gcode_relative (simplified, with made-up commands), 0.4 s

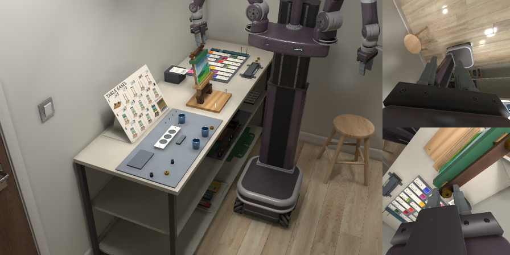R 23 -527 1147, 1 17 -98, 86 -50 -8, 31. L 191 409 1224, -25 9 -96, 84 -47 -27, 40. Base. Camera 2212 347 2112, -76 -33 -56, -40 92 0

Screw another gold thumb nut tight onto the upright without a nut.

T1 G91 G1 X0.2 Y0.0 Z-0.1 A0.4 B-0.3 C1.2 S12.3
